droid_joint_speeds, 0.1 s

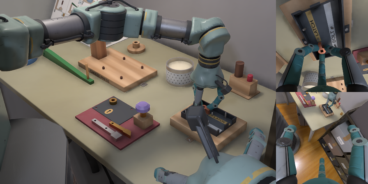R joints 61 46 -31 126 -113 98 -118, 429 -106 1062, 19 74 -65, 95 -30 -6, 142, tips 0 -82 147, 71 41 147, -71 41 147. L joints 77 47 -87 59 -126 98 -150, 576 441 788, -3 3 -100, -67 -74 0, 16, tips 0 16 146, 14 -8 146, -14 -8 146. Torso joints 315. Base. Camera 285 -449 1448, 9 83 -55, 99 -13 -4

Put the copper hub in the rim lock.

[0.00, 0.00, 0.00, 0.00, 0.00, 0.00, 0.00, 0.00, 0.000, 0.000, 0.000, 0.000, 0.000, 0.000, 0.000, 0.000, 0.000, 0.00, 0.00, 0.00, 0.00, 0.00, 0.00, 0.00, 0.99, 0.000, 0.050, 0.020, 0.060, -0.030, 0.030, -0.060, -0.030, 0.040, 0.000, 0.000, 0.000, 0.00]
